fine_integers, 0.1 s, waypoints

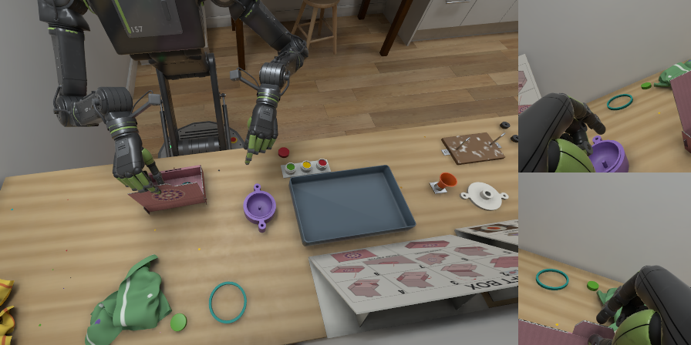R 566 -1 171, 34 33 -88, 94 -11 32, 5, tips 15 32 124, 16 60 126, 6 43 75, -10 40 66, -21 39 60. L 476 231 142, 34 -39 -85, -92 5 -39, 40, tips 15 -9 124, 14 -85 125, 6 -44 74, -10 -40 66, -21 -39 60. Base. Camera 903 205 749, -51 7 -86, 14 99 0
56582,-121,17080,-22086,-20923,-7597,485,1507,3213,12449,1569,6048,12596,626,4348,7471,-979,4009,6594,-2144,3905,6008,47591,23077,14226,19942,-22736,8485,4023,1513,-892,12439,1449,-8477,12533,611,-4352,7416,-962,-4016,6559,-2101,-3877,5968,0,0,0

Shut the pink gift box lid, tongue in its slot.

56581,-98,17092,-22084,-20924,-7598,0,1508,3849,12456,1698,5127,12560,616,4362,7510,-985,4007,6554,-2113,3984,5961,47585,23082,14225,19907,-22880,8413,4004,1508,-902,12440,1450,-8547,12531,612,-4354,7427,-969,-4016,6520,-2076,-3875,5965,-6,-36,-2
